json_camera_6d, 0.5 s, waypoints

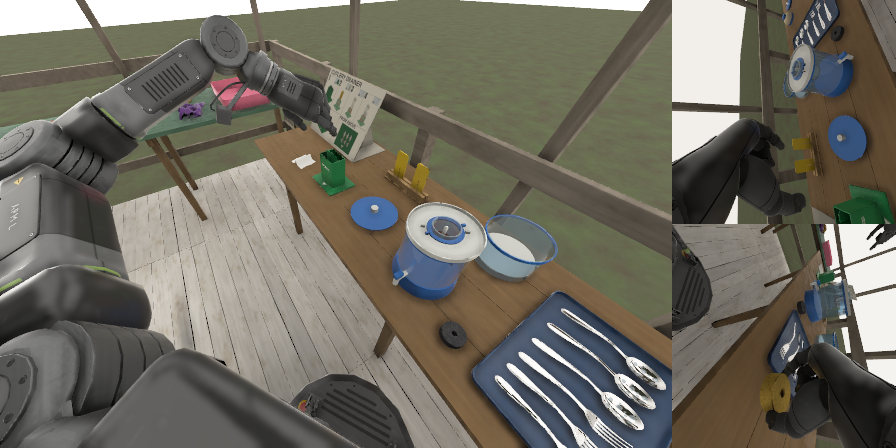R 433 476 229, 45 37 81, -53 -62 58, 31, tips 15 15 124, 16 78 126, 6 44 67, -10 40 59, -21 40 54. L -43 -223 528, 29 12 95, -90 -31 31, 45, tips 15 -6 125, 15 -87 126, 6 -44 74, -10 -41 65, -22 -39 60. Base. Head 24 45. Camera 575, -2 -67 -74
{"right": {"position": [0.433, 0.476, 0.229], "rotation": [-0.721, 0.688, 0.084, -0.527, -0.623, 0.579], "gripper": 0.031, "thumb": [0.015, 0.015, 0.124], "index": [0.016, 0.078, 0.126], "middle": [0.006, 0.044, 0.067], "ring": [-0.010, 0.040, 0.059], "little": [-0.021, 0.040, 0.054]}, "left": {"position": [-0.043, -0.223, 0.528], "rotation": [-0.336, 0.942, -0.018, -0.896, -0.314, 0.314], "gripper": 0.045, "thumb": [0.015, -0.006, 0.125], "index": [0.015, -0.087, 0.126], "middle": [0.006, -0.044, 0.074], "ring": [-0.010, -0.041, 0.065], "little": [-0.022, -0.039, 0.060]}, "base": [0.000, 0.000, 0.000], "head": [0.417, 0.786]}

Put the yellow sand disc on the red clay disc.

{"right": {"position": [0.481, 0.365, 0.196], "rotation": [-0.654, 0.756, 0.013, -0.640, -0.562, 0.524], "gripper": 0.017, "thumb": [0.016, 0.030, 0.122], "index": [0.017, 0.062, 0.124], "middle": [0.006, 0.044, 0.063], "ring": [-0.010, 0.041, 0.057], "little": [-0.021, 0.041, 0.052]}, "left": {"position": [-0.042, -0.223, 0.527], "rotation": [-0.338, 0.941, -0.022, -0.897, -0.315, 0.309], "gripper": 0.044, "thumb": [0.015, -0.007, 0.125], "index": [0.015, -0.088, 0.126], "middle": [0.006, -0.044, 0.074], "ring": [-0.010, -0.041, 0.065], "little": [-0.022, -0.039, 0.060]}, "base": [0.000, 0.000, 0.000], "head": [0.417, 0.786]}
